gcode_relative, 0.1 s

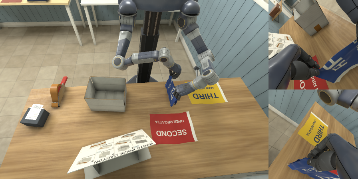R 368 117 996, -1 0 -100, 0 100 0, 0, tips 15 38 126, 21 52 126, 4 52 126, -13 47 122, -27 49 109. L 544 116 994, 0 0 -100, 0 100 0, 0, tips 15 -38 126, 23 -51 126, 4 -49 127, -13 -47 122, -28 -49 109. Base. Camera 973 -227 1745, -54 6 -84, 5 100 3

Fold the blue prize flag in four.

G4 P0
